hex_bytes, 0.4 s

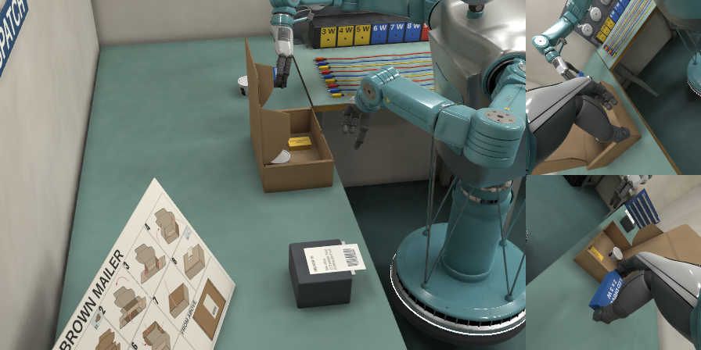R 40 853 1638, -18 98 -1, 5 0 -100, 75, tips 15 1 125, 21 91 126, 4 92 125. L 212 851 1315, -17 98 -2, 14 0 -99, 52, tips 15 -13 125, 21 -80 126, 4 -80 126. Base. Camera 1753, -1 59 81, 100 1 0

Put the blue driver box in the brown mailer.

957C6F7CF7D27FB6F95FF80080080080080080080080080080080080080080080074C800800800800800800800800800800800800
